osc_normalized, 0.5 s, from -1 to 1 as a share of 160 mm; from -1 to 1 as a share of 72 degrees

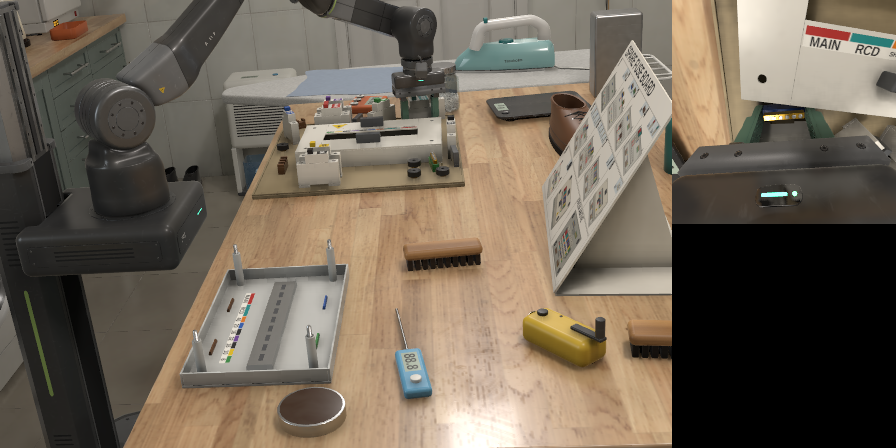R 614 388 885, 0 0 -100, -98 -20 0, 53. Base. Camera 652 -1546 1460, -12 92 -38, 99 9 -10

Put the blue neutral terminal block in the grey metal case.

[-0.005, -0.029, 0.481, 0.000, 0.000, 0.010, 0.21, 0.000, 0.000, 0.000]
